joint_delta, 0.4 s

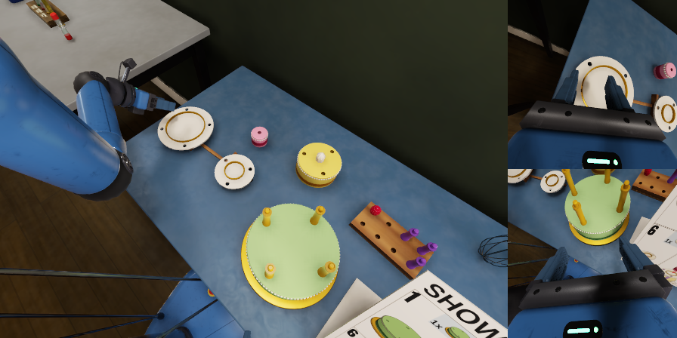R joints 2 -51 137 41 -63 113, 227 -90 190, 42 57 -71, 81 -59 0, 94. L joints 89 5 83 43 -78 117, 241 638 98, 68 16 -72, 42 -88 20, 50. Torso joints 804. Base. Camera 224 -34 669, 23 46 -86, 88 -48 -2

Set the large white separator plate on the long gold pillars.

R502500500501499498500 L521527421532546460500 B500500500
